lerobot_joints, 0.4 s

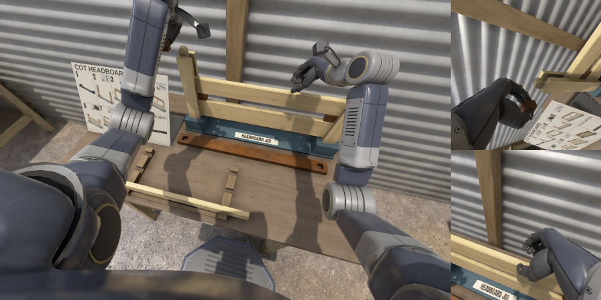R joints 5 51 -11 82 26 -80 22, 650 -78 1004, 14 47 -87, 99 0 16, 31, tips 15 24 124, 22 70 125, 4 70 126, -13 71 122, -28 72 109. L joints 21 71 -26 85 1 -109 -16, 596 330 1110, 4 57 -82, -100 5 -1, 12, tips 15 -33 124, 23 -60 125, 6 -59 125, -10 -43 56, -22 -42 51. Torso joints 531. Base. Camera 103 18 1380, 53 14 -84, 25 -97 0
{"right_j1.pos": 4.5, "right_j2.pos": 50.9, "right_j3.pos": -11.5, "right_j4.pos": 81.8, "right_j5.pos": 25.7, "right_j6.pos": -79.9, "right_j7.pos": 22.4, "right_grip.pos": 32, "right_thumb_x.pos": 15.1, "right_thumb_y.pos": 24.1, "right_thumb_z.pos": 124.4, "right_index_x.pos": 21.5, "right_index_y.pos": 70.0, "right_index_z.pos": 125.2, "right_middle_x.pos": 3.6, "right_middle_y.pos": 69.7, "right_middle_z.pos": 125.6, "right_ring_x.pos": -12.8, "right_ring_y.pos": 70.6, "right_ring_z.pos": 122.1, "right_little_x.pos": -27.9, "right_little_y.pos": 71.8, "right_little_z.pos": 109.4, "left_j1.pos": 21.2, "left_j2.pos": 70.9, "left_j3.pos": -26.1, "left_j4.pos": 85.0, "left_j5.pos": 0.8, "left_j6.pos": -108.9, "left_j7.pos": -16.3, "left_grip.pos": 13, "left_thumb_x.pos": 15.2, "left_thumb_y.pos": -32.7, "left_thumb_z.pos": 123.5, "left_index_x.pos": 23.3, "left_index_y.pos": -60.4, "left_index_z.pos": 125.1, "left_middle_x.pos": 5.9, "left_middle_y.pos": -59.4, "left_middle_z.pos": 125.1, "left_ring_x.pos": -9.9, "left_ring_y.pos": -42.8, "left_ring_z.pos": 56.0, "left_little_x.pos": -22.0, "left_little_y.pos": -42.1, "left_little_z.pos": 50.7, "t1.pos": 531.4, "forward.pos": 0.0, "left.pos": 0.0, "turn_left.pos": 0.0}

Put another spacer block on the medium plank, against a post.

{"right_j1.pos": 4.5, "right_j2.pos": 51.0, "right_j3.pos": -11.5, "right_j4.pos": 81.8, "right_j5.pos": 25.7, "right_j6.pos": -80.0, "right_j7.pos": 22.4, "right_grip.pos": 32, "right_thumb_x.pos": 15.3, "right_thumb_y.pos": 24.0, "right_thumb_z.pos": 124.3, "right_index_x.pos": 21.5, "right_index_y.pos": 70.1, "right_index_z.pos": 125.2, "right_middle_x.pos": 3.6, "right_middle_y.pos": 69.8, "right_middle_z.pos": 125.6, "right_ring_x.pos": -12.7, "right_ring_y.pos": 70.6, "right_ring_z.pos": 122.1, "right_little_x.pos": -28.0, "right_little_y.pos": 72.0, "right_little_z.pos": 109.4, "left_j1.pos": 9.5, "left_j2.pos": 75.5, "left_j3.pos": -29.5, "left_j4.pos": 71.7, "left_j5.pos": -4.6, "left_j6.pos": -106.3, "left_j7.pos": -6.5, "left_grip.pos": 0, "left_thumb_x.pos": 17.2, "left_thumb_y.pos": -56.8, "left_thumb_z.pos": 113.6, "left_index_x.pos": 21.5, "left_index_y.pos": -48.2, "left_index_z.pos": 120.8, "left_middle_x.pos": 5.2, "left_middle_y.pos": -45.6, "left_middle_z.pos": 118.2, "left_ring_x.pos": -10.0, "left_ring_y.pos": -43.1, "left_ring_z.pos": 56.0, "left_little_x.pos": -21.6, "left_little_y.pos": -42.1, "left_little_z.pos": 50.6, "t1.pos": 531.4, "forward.pos": 0.0, "left.pos": 0.0, "turn_left.pos": 0.0}
